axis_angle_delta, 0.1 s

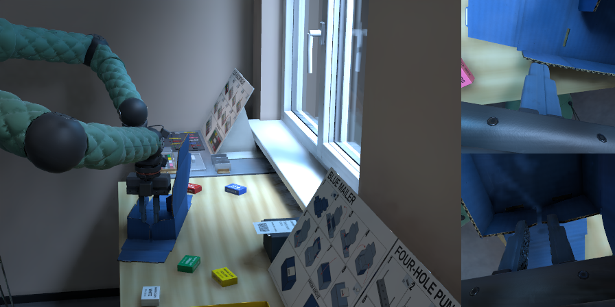R 647 -73 68, 0 0 -100, 99 -11 0, 22. L 605 195 82, 14 -15 -98, -13 -98 14, 0. Base. Camera 836 -1844 798, 2 95 -30, 100 -2 0

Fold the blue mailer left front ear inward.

right position: -0.1 -0.1 -1.0; rotation: 0.17 -0.91 -0.38 0.5
left position: -2.1 0.5 -1.9; rotation: -0.05 1.00 0.00 0.5; gripper: 0.0
base: 0.0 0.0 0.0
